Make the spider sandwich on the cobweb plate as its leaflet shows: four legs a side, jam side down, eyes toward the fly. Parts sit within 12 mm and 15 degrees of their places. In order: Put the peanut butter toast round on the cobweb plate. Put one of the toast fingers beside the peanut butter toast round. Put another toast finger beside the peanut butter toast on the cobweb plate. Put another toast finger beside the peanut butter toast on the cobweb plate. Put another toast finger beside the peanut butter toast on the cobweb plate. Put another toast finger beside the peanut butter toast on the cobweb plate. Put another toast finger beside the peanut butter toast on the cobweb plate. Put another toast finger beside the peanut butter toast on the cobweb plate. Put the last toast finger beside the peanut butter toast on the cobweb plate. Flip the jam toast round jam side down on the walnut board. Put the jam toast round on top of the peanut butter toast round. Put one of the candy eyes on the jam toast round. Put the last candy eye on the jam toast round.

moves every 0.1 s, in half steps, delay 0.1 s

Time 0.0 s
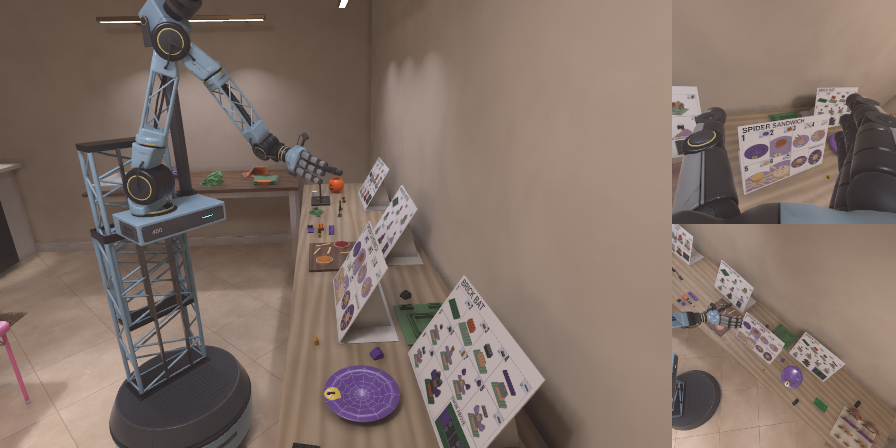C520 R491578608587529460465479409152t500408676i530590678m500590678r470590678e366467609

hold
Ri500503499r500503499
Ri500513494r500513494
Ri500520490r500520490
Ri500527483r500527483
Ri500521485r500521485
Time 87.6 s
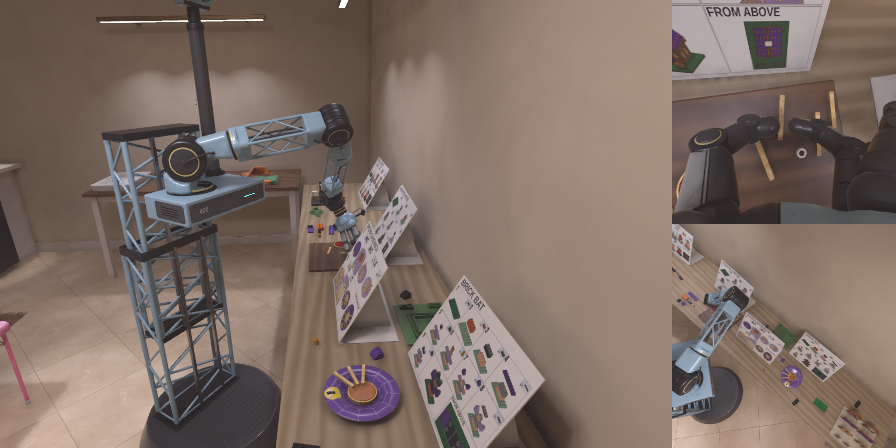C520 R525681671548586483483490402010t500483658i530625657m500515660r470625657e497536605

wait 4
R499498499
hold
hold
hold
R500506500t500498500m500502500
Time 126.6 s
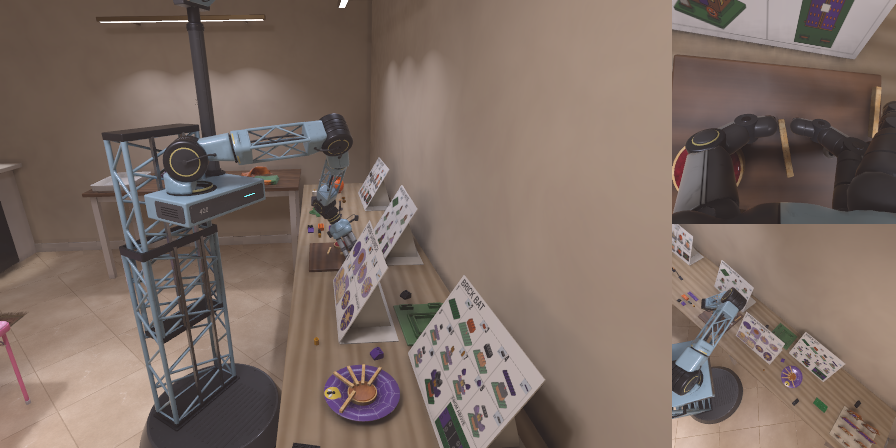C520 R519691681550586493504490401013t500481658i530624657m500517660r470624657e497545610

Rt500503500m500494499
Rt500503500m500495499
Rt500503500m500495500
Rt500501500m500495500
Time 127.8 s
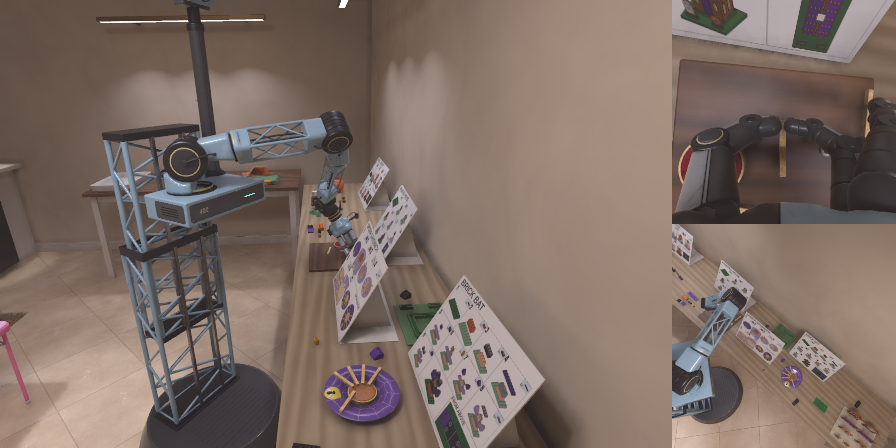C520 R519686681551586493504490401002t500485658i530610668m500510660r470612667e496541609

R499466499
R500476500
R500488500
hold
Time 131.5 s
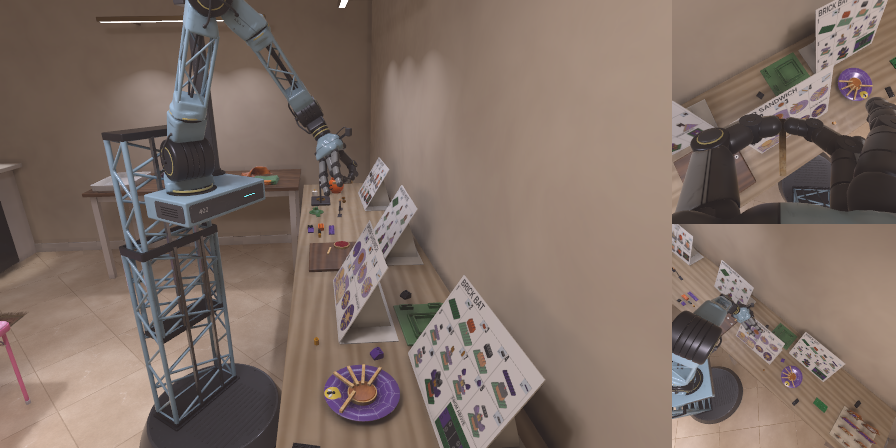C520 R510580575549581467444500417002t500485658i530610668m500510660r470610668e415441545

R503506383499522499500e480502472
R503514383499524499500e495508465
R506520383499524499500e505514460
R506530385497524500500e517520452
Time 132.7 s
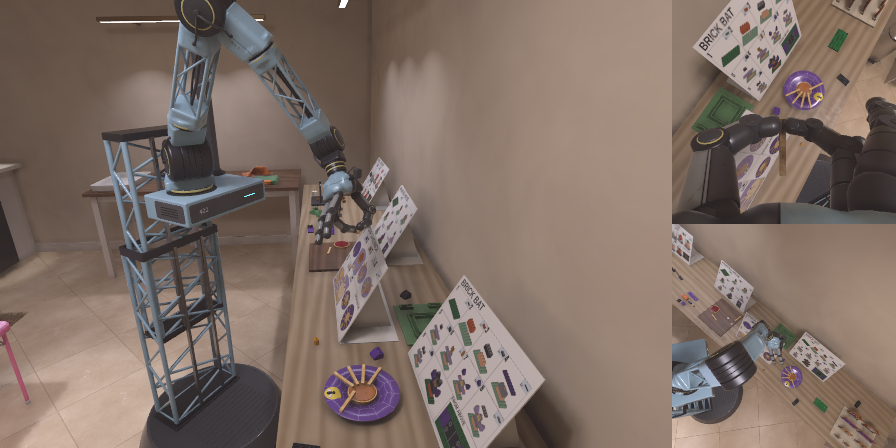C520 R511601510527581448413498451002t500485658i530610668m500510660r470610668e423455518

R496572404499526501500
R496574407500524503500
R496576410500524503500
R496578410500524503500
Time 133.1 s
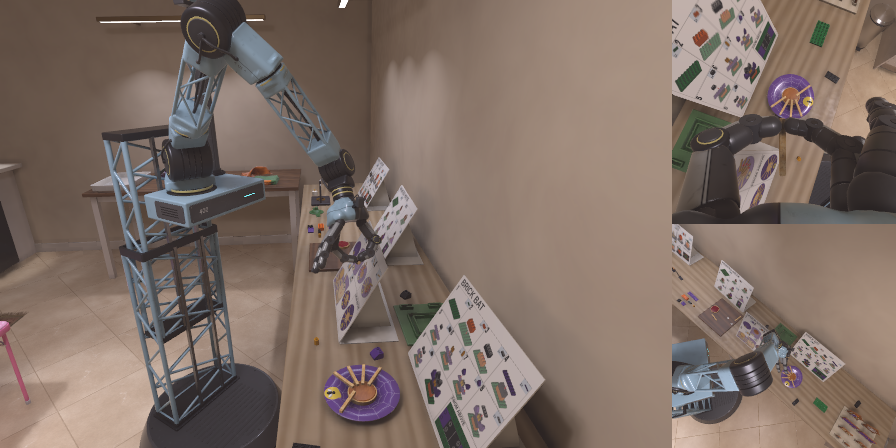C520 R510617488515582444405496469002t500485658i530610668m500510660r470610668e432471502

R496582412500524503500
R496584415501524504500e529580445
R496586418501524504500e526584445
R496588418503522503500
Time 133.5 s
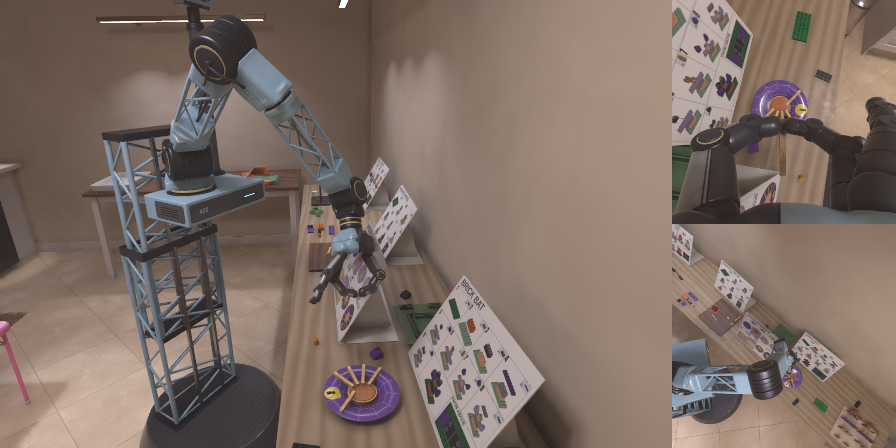C520 R509634471503582444401493486002t500485658i530610668m500510660r470610668e438487491

R498590422503522503500
R496592424504522501500
R498596428504522501500
R497598429504520501500
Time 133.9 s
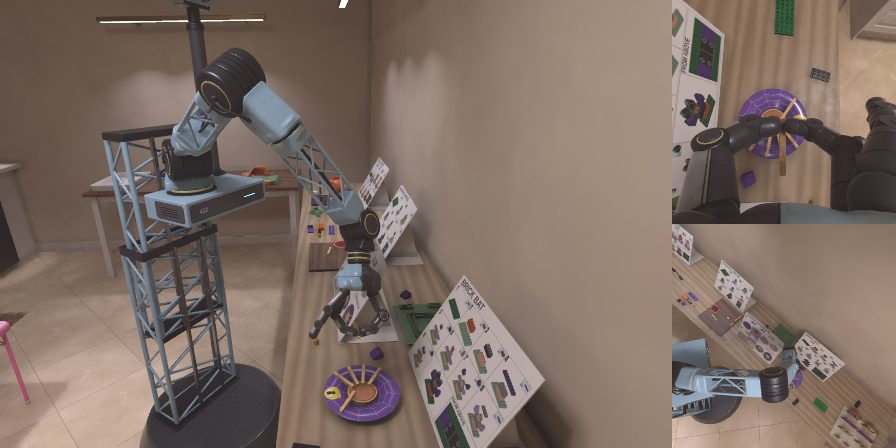C520 R508653455492584447400491501002t500485658i530610668m500510660r470610668e442504482

R498598434504520501500e514596463
R498590442504516501500e510590467
R497582449503514500500e508582474
R498566462501512499500
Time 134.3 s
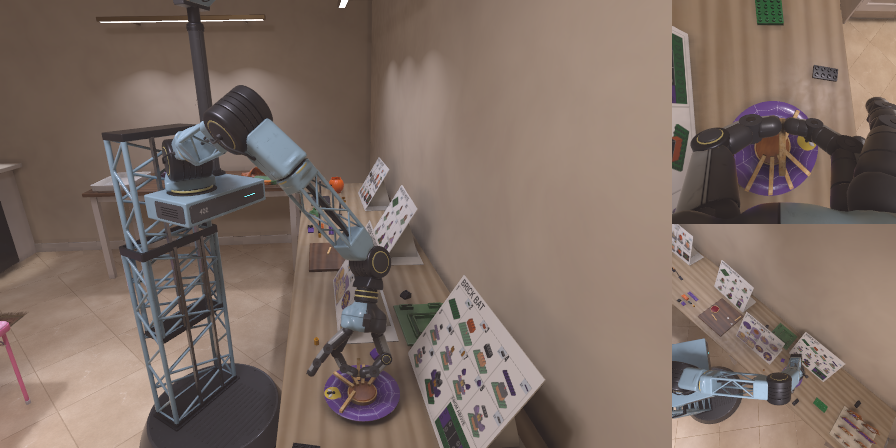C520 R508671443484586451401489513002t500485658i530610668m500510660r470610668e445523476

R500554472501508499500
R500536483501504499500
R500522492
R500510497
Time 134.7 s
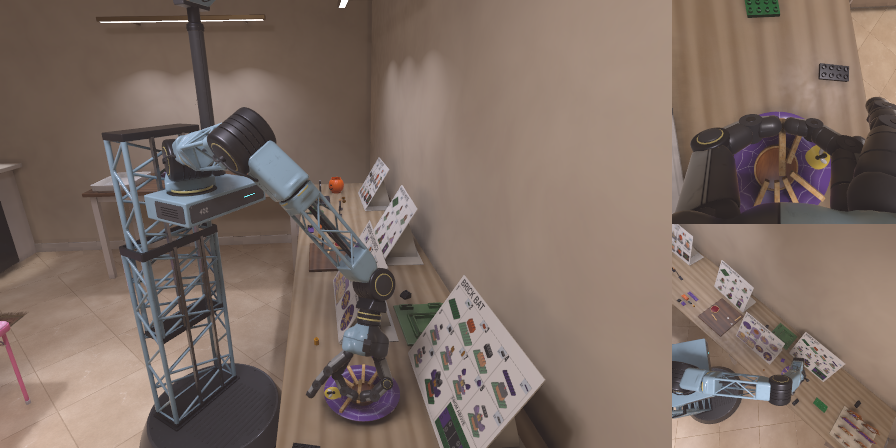C520 R507680439482586452402489517002t500485658i530610668m500510660r470610668e446530474

R500504500500500500500
R500500500
hold
hold
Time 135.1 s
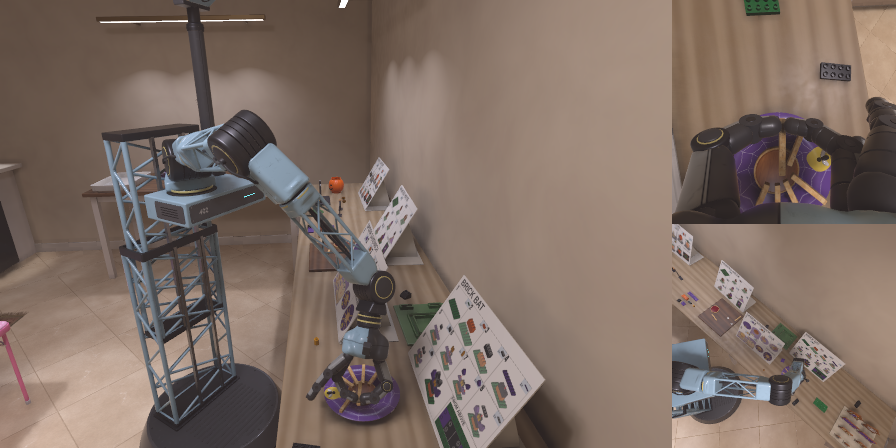C520 R507680439482586452402490517002t500485658i530610668m500510660r470610668e446531474

R500504500
R500512500500498500500
R499520499
R499526499500496500500
R499528499
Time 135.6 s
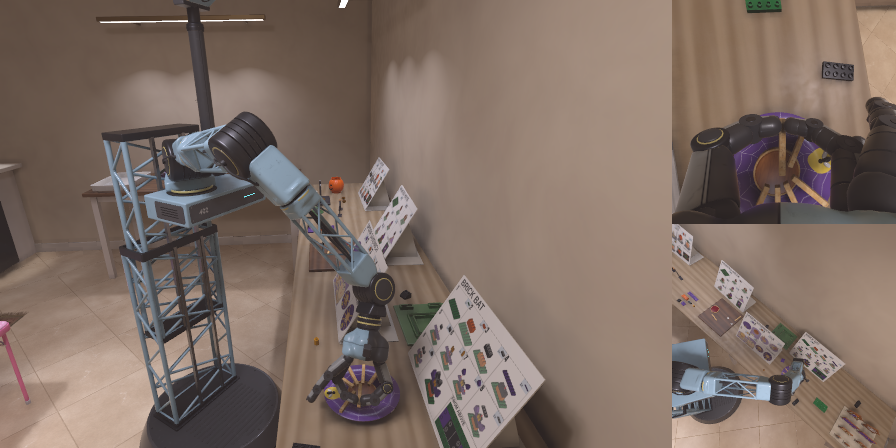C520 R508682439483586452402489516002t500485658i530610668m500510660r470610668e447533474

R500528500
R501522499
R500516500500498500500
R499510501
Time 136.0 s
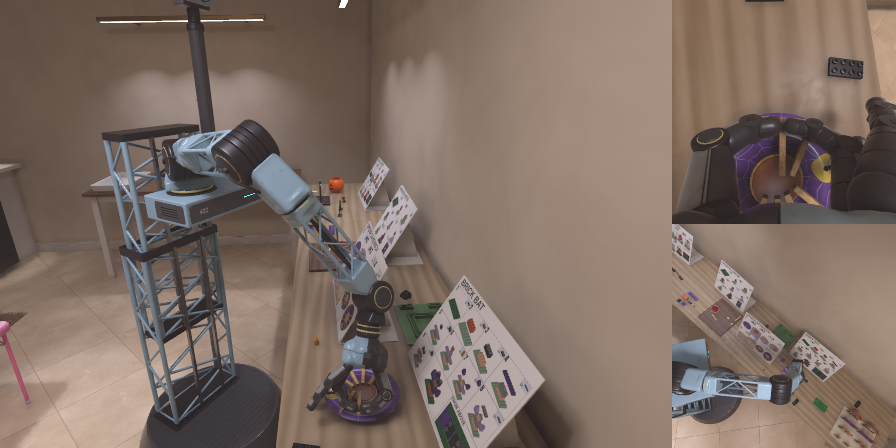C520 R507688438483586452402489515002t500485658i530610668m500510660r470610668e448538474

R500506503
R501502501
hold
hold
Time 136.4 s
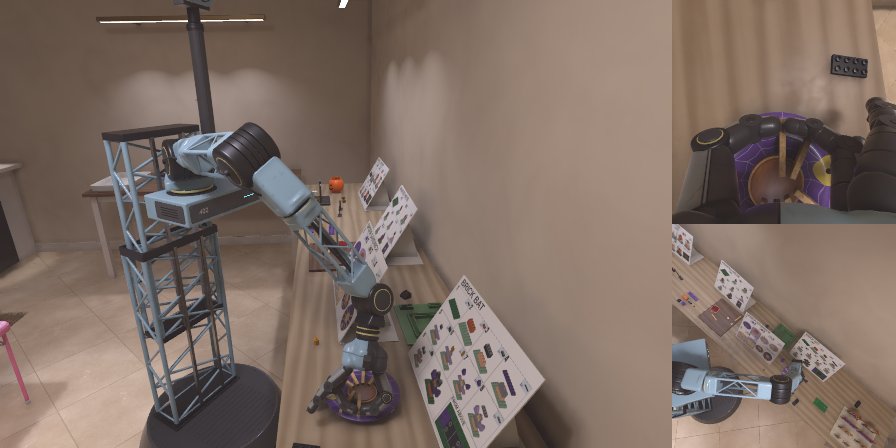C520 R507689439484586452402489514002t500485658i530610668m500510660r470610668e448538474

hold
hold
Rt500501500m500498499
Rt500499500m500499500
Rm500501500
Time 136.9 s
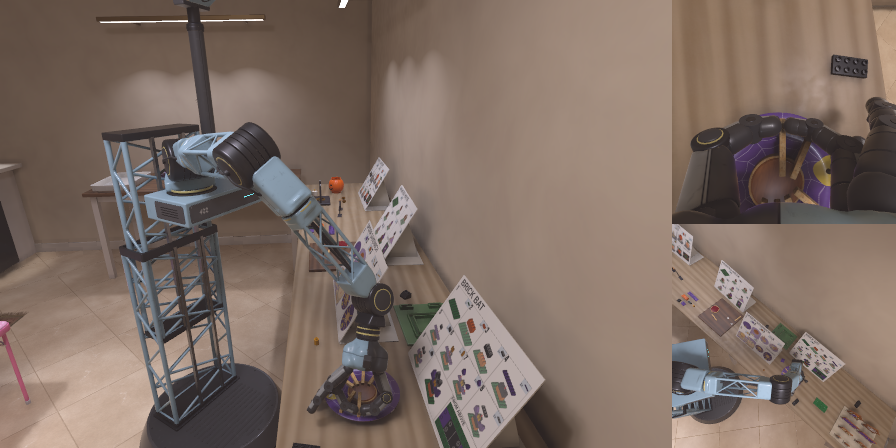C520 R507689439484586452402489514002t500485658i530610668m500510660r470610668e448538474

Rt500499500
Rt500498500m500502500
Rt500498500i500502499m500503500r500502499
Rt500498500i500508495m500505500r500508494
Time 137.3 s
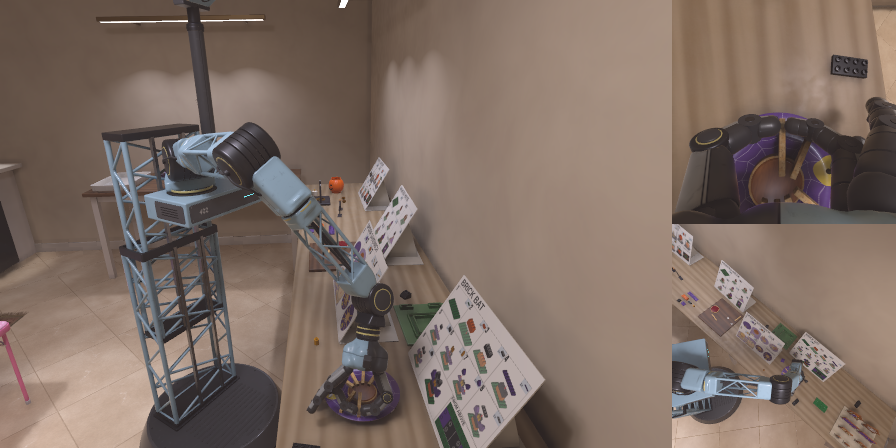C520 R507689439484586452402489514005t500483658i530611667m500512660r470610668e448538474

Rt500499500i500510493r500511492
Ri500509493r500510492
Ri500506495r500507494
R500498500i500504496
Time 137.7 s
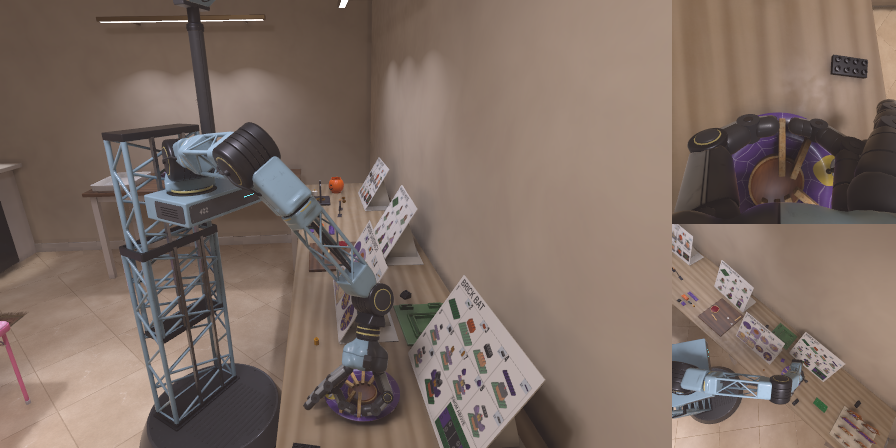C520 R507689439484586452402489514010t500482658i530622659m500515660r470622659e448538474

R500492500r500503498
R500480503i500502498
R502468510499496499500
R502454521499492499500
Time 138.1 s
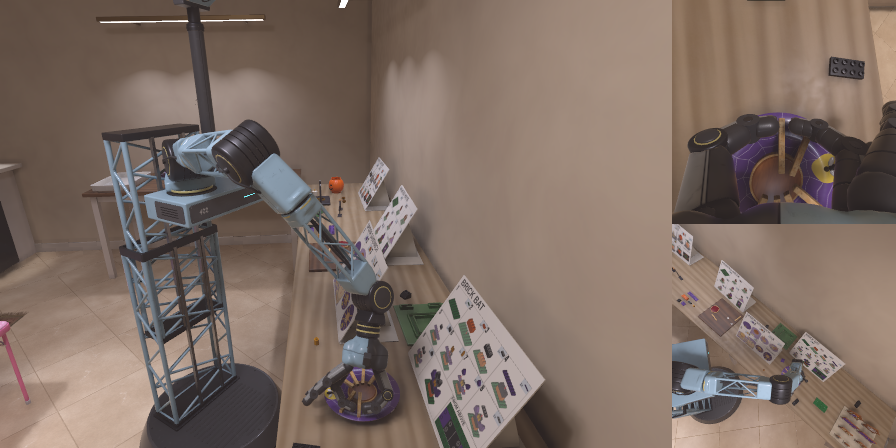C520 R508686439484586452401490514010t500482658i530625657m500516660r470625657e448535474

R503438528497490500500
R506422540497488500500
R508410549496484499500e489416520
R508404558496480499500e485408524
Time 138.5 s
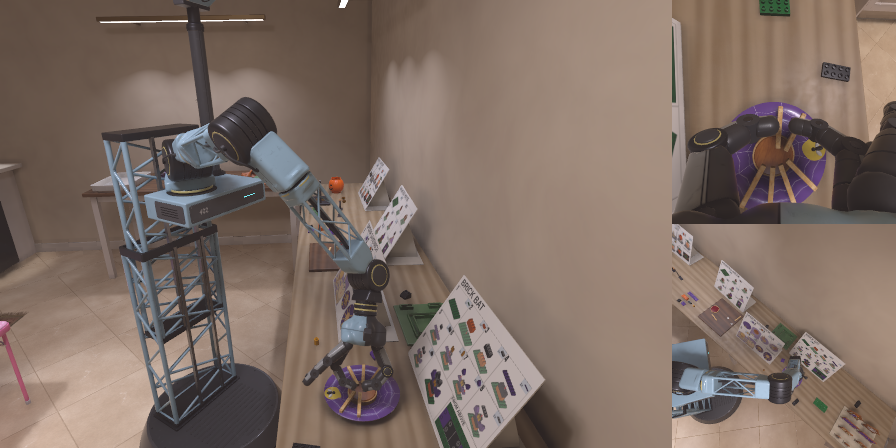C520 R509671447490585448401491505010t500482658i530625657m500516660r470625657e446520477

R508400564496478499500e485406530
R509400568496476499500e485406535
R509402571494476497500e483408540
R509404571496476499500e481412543
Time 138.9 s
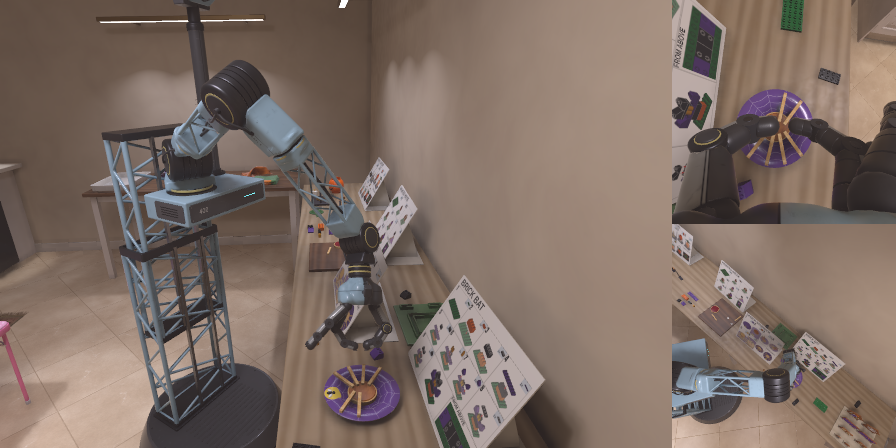C520 R510654458499583445401492491010t500482658i530625657m500516660r470625657e443506482

R509406573496476499500e479414544
R511406575497476497500
R511408578497476497500
R509410579499476499500
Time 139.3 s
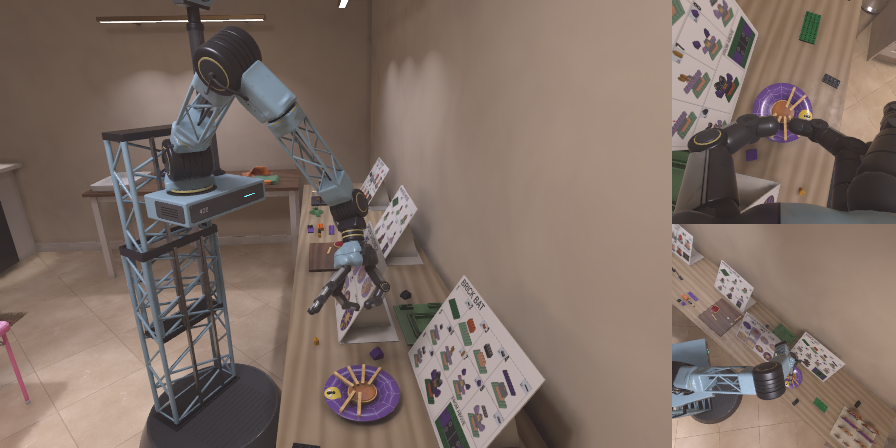C520 R512635473510582443404494474010t500482658i530625657m500516660r470625657e439488491

R508412581499474499500
R509412582500474497500e461426551
R508414583500474497500
R508418586500476497500
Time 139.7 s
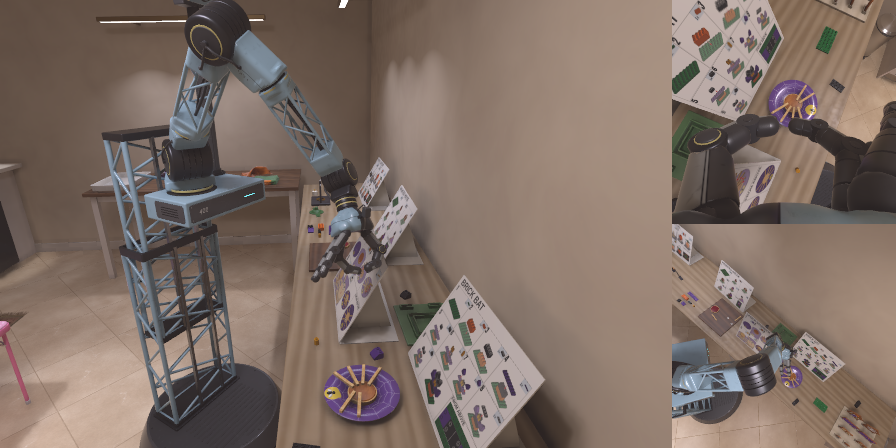C520 R514617489522581445410495457010t500482658i530625657m500516660r470625657e433472502

R508420589500476497500
R508422592501476499500
R508424592501476499500e457442561
R507428593503476497500e457446561
